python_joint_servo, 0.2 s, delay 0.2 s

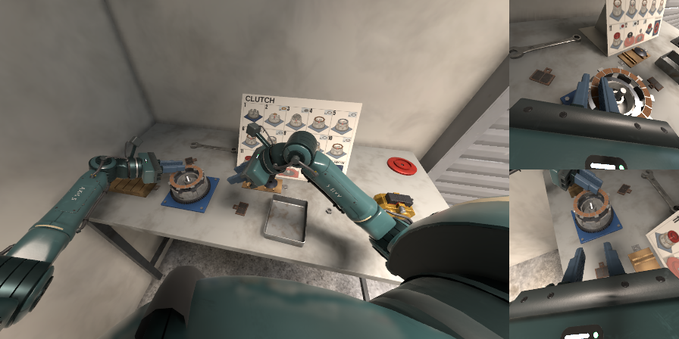R joints 23 31 -24 124 -130 76 -4, 464 -96 166, 50 58 -65, 76 -65 1, 33. L joints 53 17 -40 45 -75 63 -80, 642 66 94, 23 -88 -41, -97 -26 1, 17. Torso joints 452. Base. Head -19 44. Camera 107 -27 534, 68 -24 -69, -33 -94 0
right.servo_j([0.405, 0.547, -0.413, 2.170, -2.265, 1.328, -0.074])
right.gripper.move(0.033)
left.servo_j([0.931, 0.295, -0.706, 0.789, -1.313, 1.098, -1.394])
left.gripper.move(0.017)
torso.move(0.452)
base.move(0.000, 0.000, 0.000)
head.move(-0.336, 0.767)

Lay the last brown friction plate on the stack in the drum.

left.servo_j([0.930, 0.271, -0.703, 0.723, -1.304, 1.103, -1.454])
left.gripper.move(0.000)
head.move(-0.335, 0.766)
